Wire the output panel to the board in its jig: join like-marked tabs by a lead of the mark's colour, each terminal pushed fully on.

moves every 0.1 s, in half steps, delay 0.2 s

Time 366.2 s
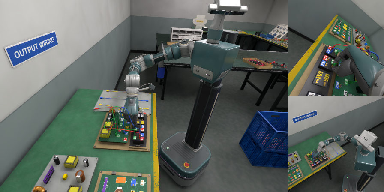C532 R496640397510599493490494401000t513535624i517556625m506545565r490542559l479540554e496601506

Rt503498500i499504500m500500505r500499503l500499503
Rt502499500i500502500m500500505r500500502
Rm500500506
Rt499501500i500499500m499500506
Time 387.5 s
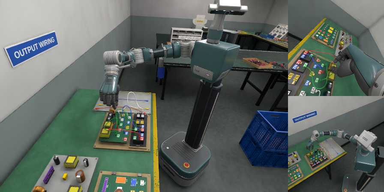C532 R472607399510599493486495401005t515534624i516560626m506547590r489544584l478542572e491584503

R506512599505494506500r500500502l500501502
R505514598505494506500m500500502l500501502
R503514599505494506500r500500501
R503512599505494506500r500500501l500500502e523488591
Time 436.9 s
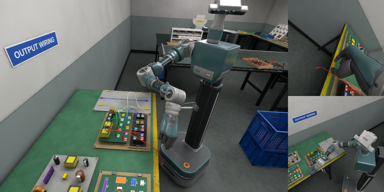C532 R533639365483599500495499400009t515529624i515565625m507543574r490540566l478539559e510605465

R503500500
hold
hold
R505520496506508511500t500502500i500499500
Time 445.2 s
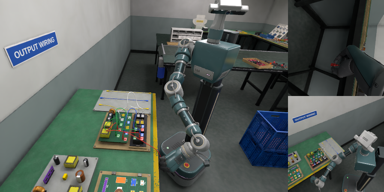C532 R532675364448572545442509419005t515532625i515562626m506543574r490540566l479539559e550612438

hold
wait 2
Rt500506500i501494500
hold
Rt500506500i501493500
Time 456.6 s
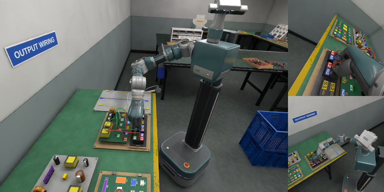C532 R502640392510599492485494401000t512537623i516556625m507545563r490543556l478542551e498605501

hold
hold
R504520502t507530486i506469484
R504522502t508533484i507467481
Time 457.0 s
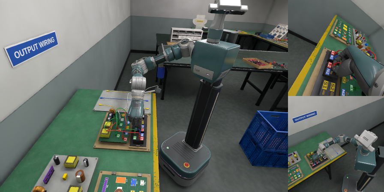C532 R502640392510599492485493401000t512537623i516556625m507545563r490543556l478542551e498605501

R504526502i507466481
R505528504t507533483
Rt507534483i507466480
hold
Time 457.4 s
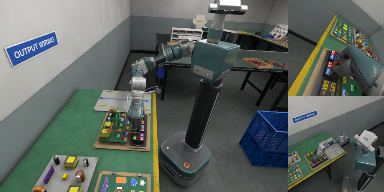C532 R502642392510599492485493401000t512537623i516555625m507545562r490543556l478542551e499606501

R504522502503500500500
hold
R504520502t508533484
R503508500t506525489i505474487m500500502r500499502l500499501
R503496500t504509497i501491496m500499507r500498506l500499503
R504494499t503497501i499503500m500500507l501497506
Rt503496501i499505500m499499509r500499507l501498507
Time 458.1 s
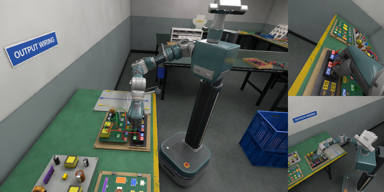C532 R502641392510599492484494401000t512537623i516556625m507545564r490542557l478541552e498605501

Rt503497501i499505500m499500507
Rt503498500m499499506r500499503
R503500500t501500500i500501500m500500504
Rm500500503r500500501
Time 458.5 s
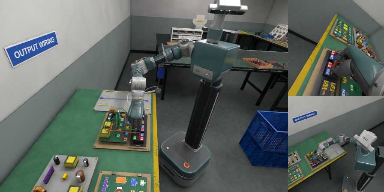C532 R502641392510599493485494401004t515533625i516561625m506544574r490541565l479539559e498605501

Ri500499500
hold
R500494500
R500484503503500498500m500501500
R500480503
Rm500500499
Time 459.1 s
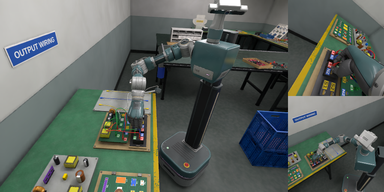C532 R502640392510599493485495401004t516533624i516560625m506543577r490540566l479539559e498604501

Rm500500498
hold
hold
R503488500
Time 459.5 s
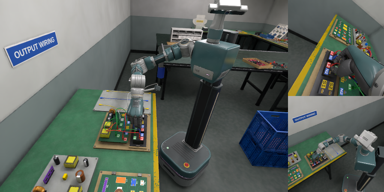C532 R502638392511599494484496401004t516533624i516560625m506544575r490540566l479539559e498604500

R502474499
R501454494
R503446490
R502460493
hold
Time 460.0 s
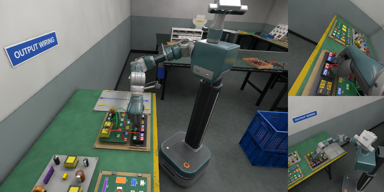C532 R501631392511599494484496401004t516533624i516560625m506544575r490540566l479539559e496600499

hold
hold
hold
Rm500495500r500497502l501498502
Rm500499505r499501507l501501507
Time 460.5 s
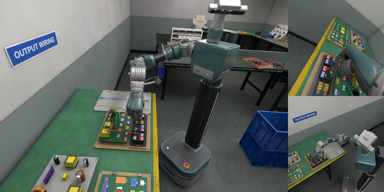C532 R501628391511599494484496401004t516533624i516560625m506544575r490540566l479539559e496600498

Rm499503508r499502508l500501507
Rm499503509r499502508l499501507
Rm499504509r499503508l499502507
Rm500503507r500504508l499503507
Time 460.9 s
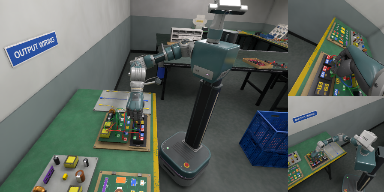C532 R501628391511599494484496401004t516533624i516560625m505544583r489541575l479539567e496600498

Rm500502506r500504508l499503507
Rm500501505r500502506l499503506
Rm500500505r500501505l500502505
Rm500500505r500500504l500501505
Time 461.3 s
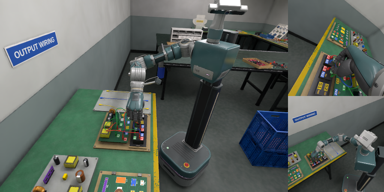C532 R501628391511599494484496401005t516533624i516560625m505547591r489545585l477542576e496600498

Rm500500504r500500504
Rm500500505r500500504l500501504
Rm500500505r500500504l500501504
R503482498m500501505r500500504l500501504
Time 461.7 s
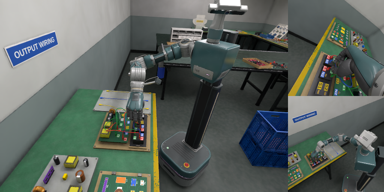C532 R501628391511599494484496401005t516533624i516560625m505547597r489545590l477543581e496600498

R502440493m500501505r500500504l500501504
R499406496m500501505r500500504l501501503
R489398511501498502500m500501504r500501504l501501503e484446495
R478418537502496503500m500501505r500501504l500501503
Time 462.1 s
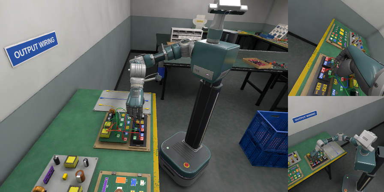C532 R501617390511599494484496401005t516533624i516559625m505547604r489545596l477545587e495595496

R461454568502496503500m500502505r500501504l500501503
R455488588502496503500m500502505r500501504l500501503
R451506596504494505500m500503505r500501504l500501503
R453512597505494506500m500503505r500501504l500501503
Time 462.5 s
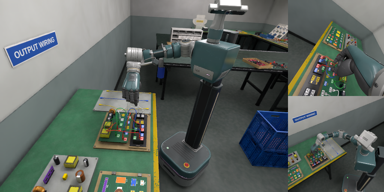C532 R493606403509600496487497401006t515533624i516561625m505548609r489546601l478546591e492589506

R454512594505494506500m500503505r500501504l499501503
R454512594504494505500m500503505r500502504l499501503
R452512595502494506500m499503504r500502504l500502503
R453512597504496505500m499504504r500502504l500502503e519484584
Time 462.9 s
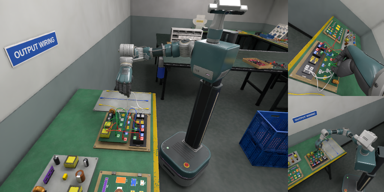C532 R482609424505600498492499400007t515533624i516561625m505550615r489548607l477547595e494588524

R453512597504496505500m500504504r499502504l500502503e522480577
R460508579504496505500m500503504r499502504l499502503
R480504543m500503504r499503504l499502503
R496500511m500503504r500503504l499502503
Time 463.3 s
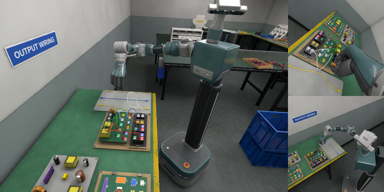C532 R472611444501600500495500400009t515533624i516560625m504555620r488551612l476550599e498585541

Rm500503504r500503504l500502503
Rm500503503r500503503l500502503
Rr500503503l499503503
R503500500498498501500r500504503l499503503
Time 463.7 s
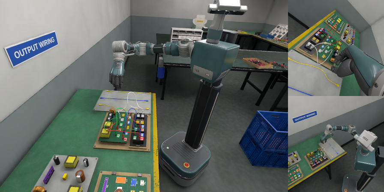C532 R471611445501600501496501400011t515533624i516560625m504559625r488555617l476553603e499585542

R502502499498496504500r500504503l499504503
R502504496496496505500r500503503l499504502e504514502
R499506496495494506500l499504502e506522501
R496508495492492509500l499503502e507528499
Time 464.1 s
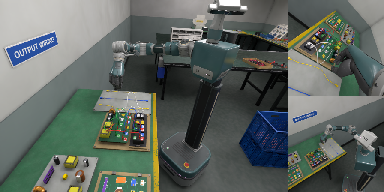C532 R471612445499600499498499400011t516533624i516560625m504559625r488560621l474557607e499586542

R492510496491492512500l499503502e510532503
R492512499490492513500e512538503
R490514503491492515500e516542505
R486516508489494516500e521546507
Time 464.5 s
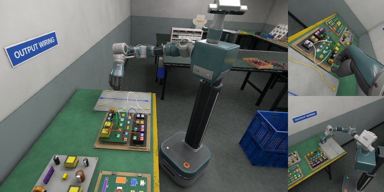C532 R469614444491599493504493400011t516533624i516560625m504559625r488560622l473561609e501593542

R481518515489494519500e526548510
R476522524490496520500e529548515
R472524532492500522500e535550519
R469526542492502522500e539550521
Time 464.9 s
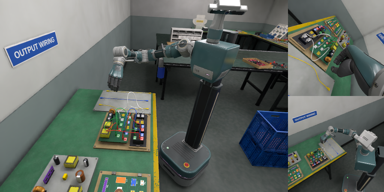C532 R464618447479597485510486401011t516533624i516560625m504559625r488560622l473562609e506602544

R468526553494502522500e544546524
R466528564498506524500e548540529
R467530571501508524500e549538528
R467528579504510522500e549534528
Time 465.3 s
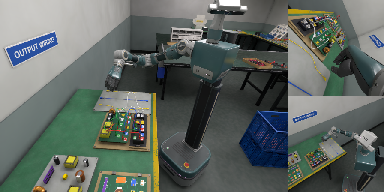C532 R455624458463591481510483402011t516533624i516560625m504559625r488560622l473562609e516612550

R469526584507510522500e549526528
R473524586509510521500e549520530
R478522586512510519500e546516530
R482518582513510517500e541512527
